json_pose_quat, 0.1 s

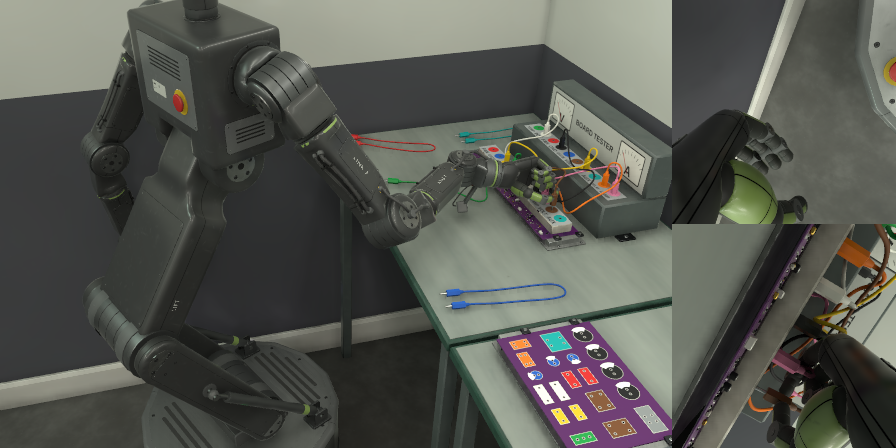R 588 -451 873, 22 -95 -20, 97 23 -3, 1, tips 18 35 107, 19 56 109, 6 46 63, -10 43 55, -22 42 51. L -161 304 439, -69 -32 -65, -40 -58 71, 36, tips 15 -21 124, 21 -72 126, 4 -73 125, -12 -73 122, -27 -75 109. Base. Camera -603 -1142 1668, 53 64 -55, 77 -64 -1
{"right": {"position": [0.588, -0.451, 0.873], "rotation": [0.489, 0.471, 0.614, -0.402], "gripper": 0.001, "thumb": [0.018, 0.035, 0.107], "index": [0.019, 0.056, 0.109], "middle": [0.006, 0.046, 0.063], "ring": [-0.010, 0.043, 0.055], "little": [-0.022, 0.042, 0.051]}, "left": {"position": [-0.161, 0.304, 0.439], "rotation": [0.304, 0.843, -0.340, -0.285], "gripper": 0.036, "thumb": [0.015, -0.021, 0.124], "index": [0.021, -0.072, 0.126], "middle": [0.004, -0.073, 0.125], "ring": [-0.012, -0.073, 0.122], "little": [-0.027, -0.075, 0.109]}, "base": [0.000, 0.000, 0.000]}

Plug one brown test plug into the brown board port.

{"right": {"position": [0.587, -0.450, 0.868], "rotation": [0.489, 0.468, 0.615, -0.404], "gripper": 0.000, "thumb": [0.020, 0.056, 0.094], "index": [0.023, 0.036, 0.094], "middle": [0.007, 0.046, 0.062], "little": [-0.021, 0.041, 0.051]}, "left": {"gripper": 0.037, "thumb": [0.015, -0.021, 0.125], "little": [-0.027, -0.076, 0.110]}}
